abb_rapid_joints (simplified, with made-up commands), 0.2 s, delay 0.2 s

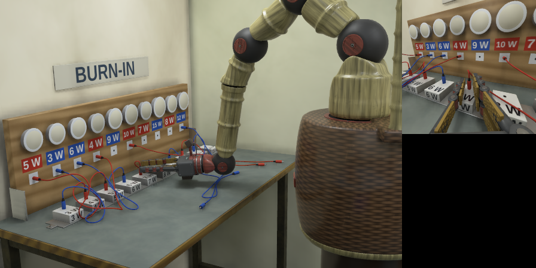R joints 31 52 66 52 147 77 4, 713 -239 836, 100 2 -8, 2 -100 3, 20. Torso joints 332. Base. Camera 238 1284 1309, 17 -96 -22, -98 -17 -3
MoveAbsJ [31.1,51.9,65.5,52.3,147.0,76.7,3.6], v10, fine, tool0;
g_MoveTo 19.8;
Set_torso [332.4];
Set_base [0.0,0.0,0.0];

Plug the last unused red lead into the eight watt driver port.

MoveAbsJ [38.8,37.8,67.3,65.7,131.4,72.1,10.7], v300, fine, tool0;
g_MoveTo 25.9;
